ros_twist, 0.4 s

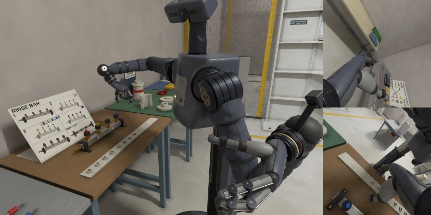R 324 -473 198, 1 -2 -100, -90 44 -1, 65, tips 15 7 124, 24 86 126, 7 87 126, -10 40 66, -22 39 60. L 221 495 362, 95 -30 5, -29 -90 33, 96, tips 15 12 123, 21 -106 124, 4 -106 125, -13 -107 122, -28 -104 102. Base. Camera 385 766 575, -22 -92 -33, -97 25 -3

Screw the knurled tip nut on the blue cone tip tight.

right_twist: {linear: {x: -0.011, y: 0.009, z: 0.005}, angular: {x: 0.00, y: -0.01, z: 0.09}}
right_gripper: {position: 0.065}
right_thumb: {thumb_x: 0.000, thumb_y: 0.000, thumb_z: 0.000}
right_index: {index_x: 0.000, index_y: 0.000, index_z: 0.000}
right_middle: {middle_x: 0.000, middle_y: 0.000, middle_z: 0.000}
right_ring: {ring_x: 0.000, ring_y: 0.000, ring_z: 0.000}
right_little: {little_x: 0.000, little_y: 0.000, little_z: 0.000}
left_twist: {linear: {x: 0.000, y: 0.000, z: 0.000}, angular: {x: 0.00, y: 0.00, z: 0.00}}
left_gripper: {position: 0.096}
left_thumb: {thumb_x: 0.000, thumb_y: 0.000, thumb_z: 0.000}
left_index: {index_x: 0.000, index_y: 0.000, index_z: 0.000}
left_middle: {middle_x: 0.000, middle_y: 0.000, middle_z: 0.000}
left_ring: {ring_x: 0.000, ring_y: 0.000, ring_z: 0.000}
left_little: {little_x: 0.000, little_y: 0.000, little_z: 0.000}
cmd_vel: {linear: {x: 0.000, y: 0.000}, angular: {z: 0.000}}
